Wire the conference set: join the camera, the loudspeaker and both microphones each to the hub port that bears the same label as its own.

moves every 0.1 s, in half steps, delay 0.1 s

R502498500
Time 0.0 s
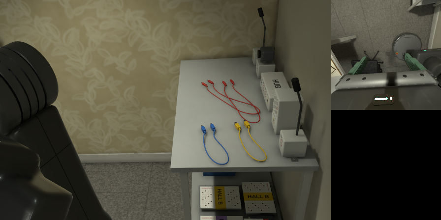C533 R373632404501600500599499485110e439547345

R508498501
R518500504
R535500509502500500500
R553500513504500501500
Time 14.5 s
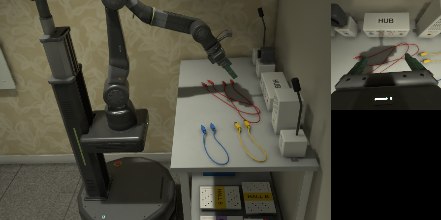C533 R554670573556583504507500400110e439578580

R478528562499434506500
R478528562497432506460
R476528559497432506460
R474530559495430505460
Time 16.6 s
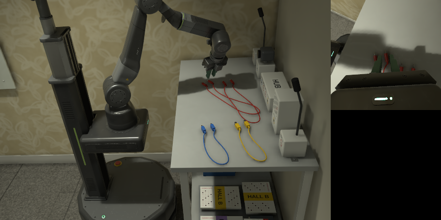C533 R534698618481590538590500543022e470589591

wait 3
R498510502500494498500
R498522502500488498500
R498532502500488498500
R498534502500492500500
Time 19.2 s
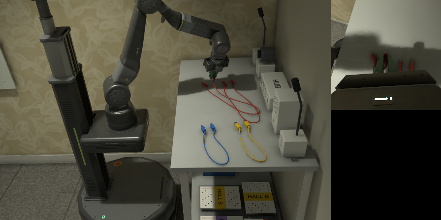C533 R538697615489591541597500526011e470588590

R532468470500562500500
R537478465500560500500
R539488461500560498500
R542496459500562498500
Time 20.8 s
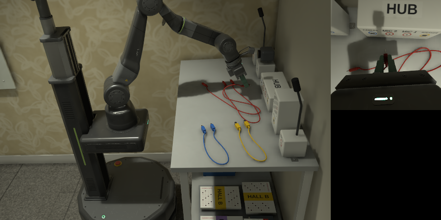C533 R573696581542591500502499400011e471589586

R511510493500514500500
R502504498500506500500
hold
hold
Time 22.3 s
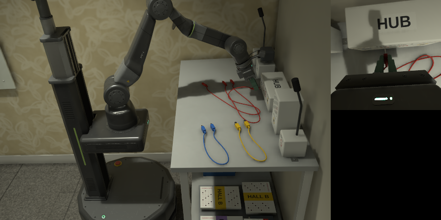C533 R584698579542591497492500400011e481594586

R510496497
hold
R504498499
hold
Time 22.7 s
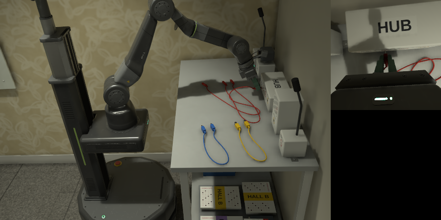C533 R585698579541591497492500400011e483596586

hold
R508498499
R514498498
R517498496
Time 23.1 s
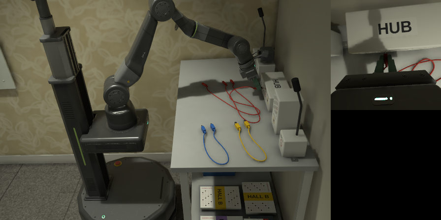C533 R586698579541591497492500400011e483596587

R519498496
R517498496
R512498498
hold
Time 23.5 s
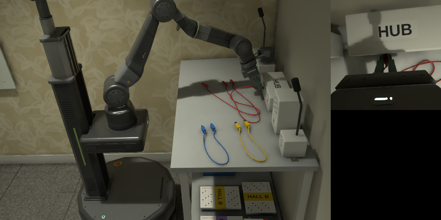C533 R588698579540592497492500400011e485597586

hold
R504498499
R498498498
R496498497
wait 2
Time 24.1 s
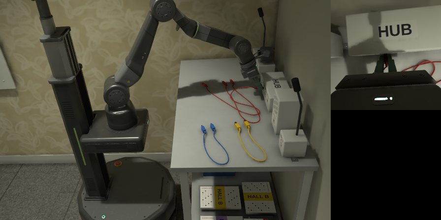C533 R588698579541591497492500400011e484596586

R496498497500502500519
hold
hold
hold
hold
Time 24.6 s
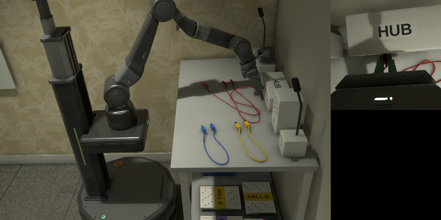C533 R588698579541591497492500400011e484596586

R498498500
hold
hold
R496490501
R490482501500498498500
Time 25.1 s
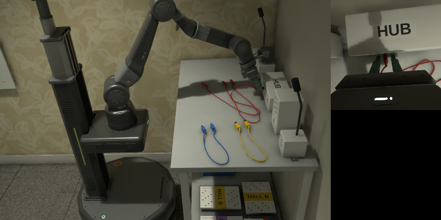C533 R587698578541591497491500400030e484596586

R479472505500492498500
R470466512500482500492
R461466521500468500500
R452472528500454500500
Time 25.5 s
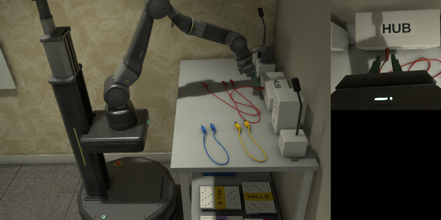C533 R582692580542591501501500400030e479593586

R447482533498444500500
R442490539500438500500
R440494541500436500500
R438496538500436500500
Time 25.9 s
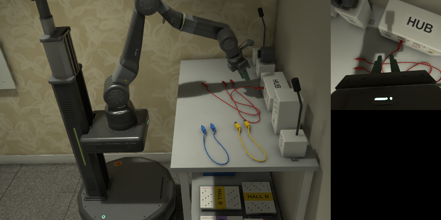C533 R571688588538590518543500410022e469588584

R436500540500436502500
R436500540500436500500
R436498538500436500500
R435498536500436500500
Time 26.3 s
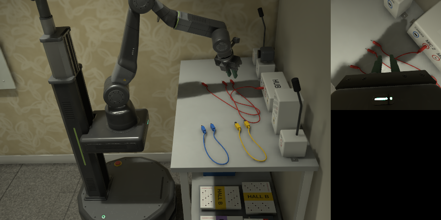C533 R557689597526590534580500441022e464585583

R435498538500434500500
R435500536500434500500
R435502534500436502500
R437506534500436502500
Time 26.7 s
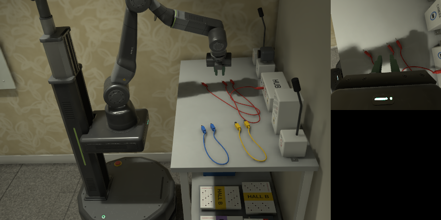C533 R543688605506591542599499486022e461584584

R439512532500436500500
R444522527500438500500
R453528522500446500500
R464532515500454500500
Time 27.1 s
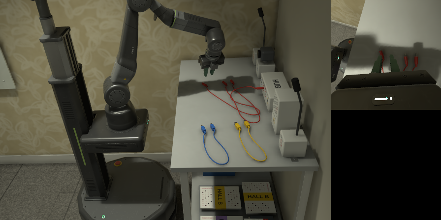C533 R530692611486591540594500533022e461584586

R477526509500468500500
R488516502500484500500
R494506499500494500500
R498502500
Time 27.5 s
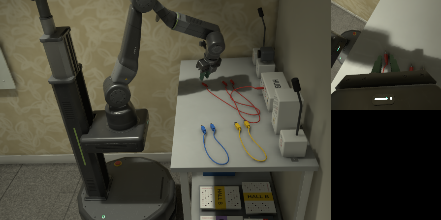C533 R526697613478591536586500552022e465586589

hold
hold
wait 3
R500510498500498500500
R500522498500496500500
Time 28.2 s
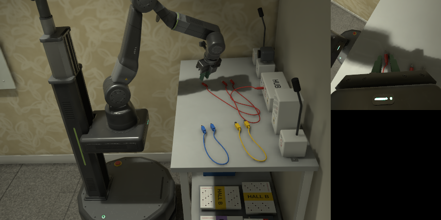C533 R526697613478591536586500552022e465586589

R498532498
R498536498
R498528498
R498516500
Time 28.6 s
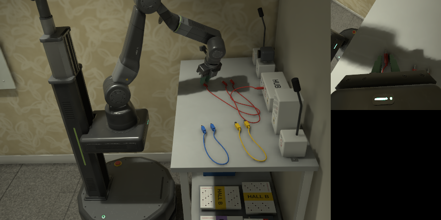C533 R526704613477591536585500553022e470588590

hold
R498500500
R498498500500498500478
hold
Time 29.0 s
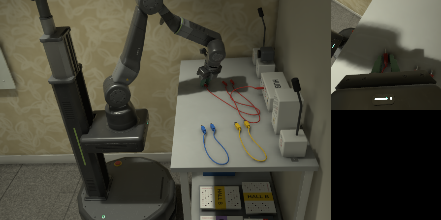C533 R526706613477591536585500553022e471589590

hold
hold
hold
hold
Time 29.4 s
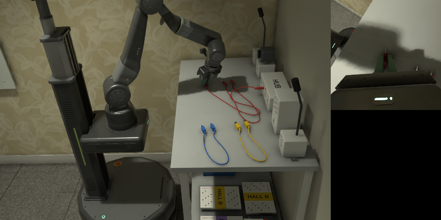C533 R526706613477590536584500554010e471589590

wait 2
R500490500500502500500
R502480502500506500500
R507466509500516500500
R514454518500528502500
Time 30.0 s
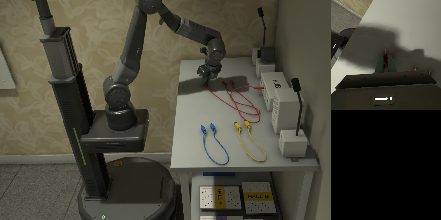C533 R527704613478591536585500552010e470588590

R527448528499542504500
R537450537499554504500
R544462546499562504500
R550474553501564504500
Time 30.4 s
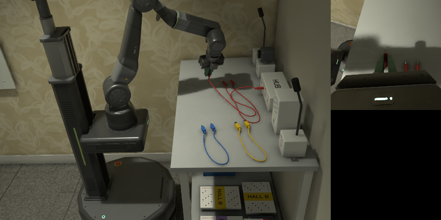C533 R532694619487590541597503524010e464586590

R555488556501564504500
R559496556501564504500
R559498558501564504500
R559498558503564504500
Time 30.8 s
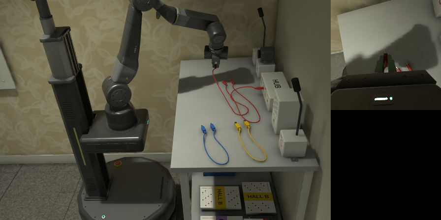C533 R545691631505590543597507476010e464586594

R557500556503564504500
R559498556504564503500
R557498556504564503500
R557498554506564503500
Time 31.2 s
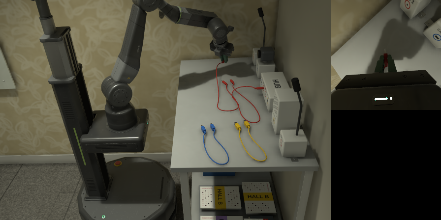C533 R558691644521590538574510433010e468590601

R557500554506564501500
R555502554506564501500
R552506549506564501500
R551512543506560501500
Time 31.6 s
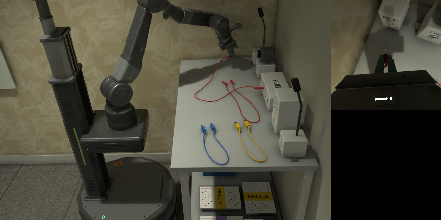C533 R569691655534590528539514409010e473595611

R544518530504548499500
R536522517504536499500
R524518505502524498500
R514512500502512500500
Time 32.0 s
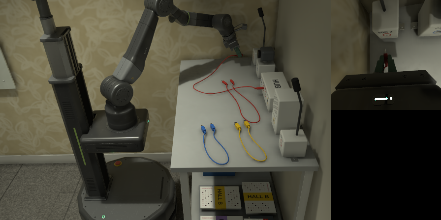C533 R581696664543589514498517401010e480603620

R504504499
R500500498500502500500
hold
hold
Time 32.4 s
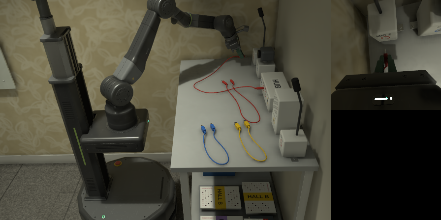C533 R583698665544589512492517402010e482605622

hold
hold
R497498496
R497496496
hold
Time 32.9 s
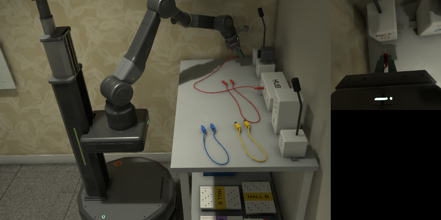C533 R583698664544589512492517402010e482605622

hold
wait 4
R508498497
R521500495
R529500492
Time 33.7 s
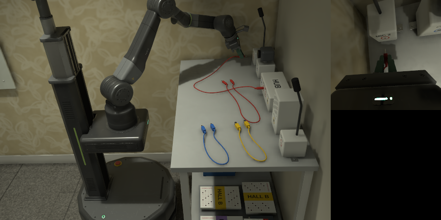C533 R584697664544589512492517402010e482606622

R529500492502500500500
R525498495
R521498497
R516496498
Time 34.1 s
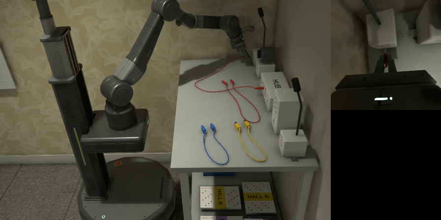C533 R590698663543589512492518402010e486609622

R510496497500500500500
R506498497
hold
hold
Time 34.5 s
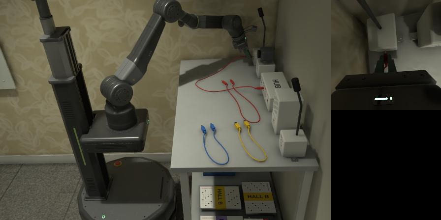C533 R592698663542590512492518402010e488611622

hold
R508498497
R515498496
R517498496
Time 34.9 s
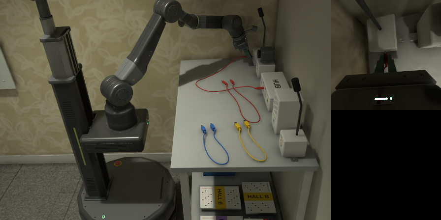C533 R593698663543590513492518402010e489611622

R521498497
hold
hold
hold
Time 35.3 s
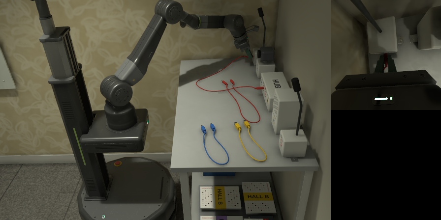C533 R594698663541590512492517402010e490613623

hold
R504496497
R496496497
hold
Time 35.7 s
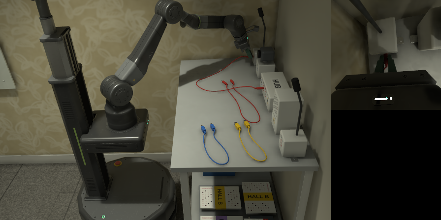C533 R595698663542590513492518402010e490613622

R496496497
hold
hold
R496496497500500500520
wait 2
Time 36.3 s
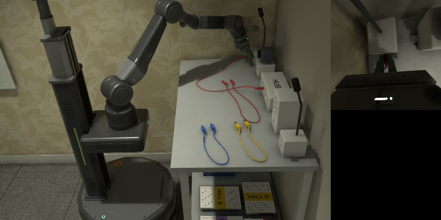C533 R595698663543589513492518402010e489612622

R496496497
hold
hold
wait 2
R492492499
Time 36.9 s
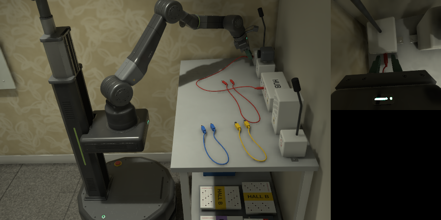C533 R594698663543589513492518402030e489612622

R486484498
R476472497498494500500
R469468490498488500492
R465466477498476500500
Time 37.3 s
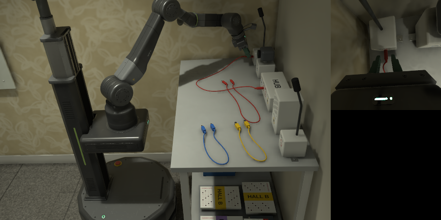C533 R591694662543589513495517402030e487609621

R463470463496462499500
R462478451496448499500
R461488442494440499500
R460494438494438499500
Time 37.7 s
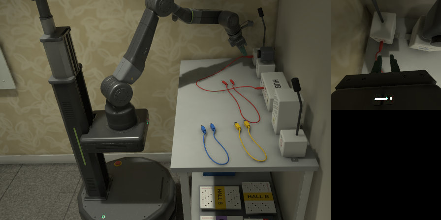C533 R583689654537590524527514405022e481600613

R460496438494438497500
R460496438495436495500
R460498438494436497500
R460500436494438497500
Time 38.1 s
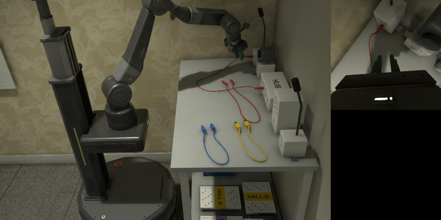C533 R574688640525590536568510427022e477595603

R460500436495436495500
R458500436497436494500
R460506438497436494500
R463516441499438494500
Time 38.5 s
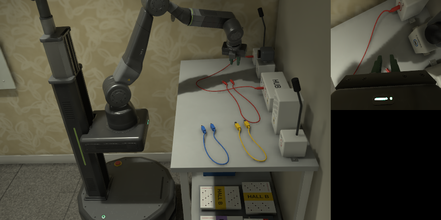C533 R566689626510590542594505467022e477593595

R467524445499440496500
R477530457499448496500
R490530468499458496500
R498522482501472496500
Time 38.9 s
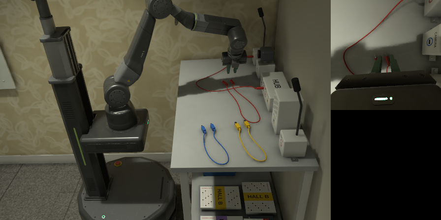C533 R560695616495590542600501509022e481594590

R503514492500486498500
R502506498
hold
hold
